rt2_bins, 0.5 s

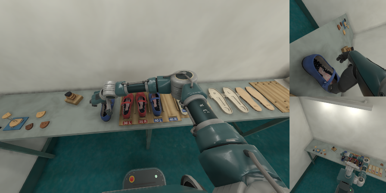R 522 231 100, 41 2 -91, -4 100 0, 81, tips 15 -1 124, 24 95 125, 6 95 125, -10 40 66, -21 39 60. Base. Head -5 50. Camera 131 -8 615, 64 -6 -77, -9 -100 0

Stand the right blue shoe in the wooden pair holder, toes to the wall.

0 128 128 96 128 126 126 37 128 128 128 128 128 128 128 128 128 128 128 128 128 128 128 128 128 128 128 128
